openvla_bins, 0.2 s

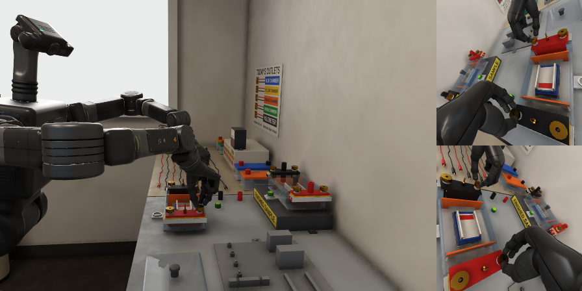R -54 162 940, -3 98 19, 65 -12 75, 12, tips 15 33 124, 23 60 125, 6 61 125, -10 40 66, -21 39 59. L -85 114 1182, -3 98 20, -77 -15 63, 13, tips 15 -33 124, 24 -61 126, 6 -61 125, -9 -40 66, -21 -40 59. Base. Camera 442, 3 -98 -19

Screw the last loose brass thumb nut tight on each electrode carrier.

128 128 128 130 75 117 32 128 128 128 128 128 128 128 128 128 128 128 128 128 128 128 127 129 128 128 75 117 34 128 128 128 128 128 128 128 128 128 128 128 128 128 128 128 128 128 128
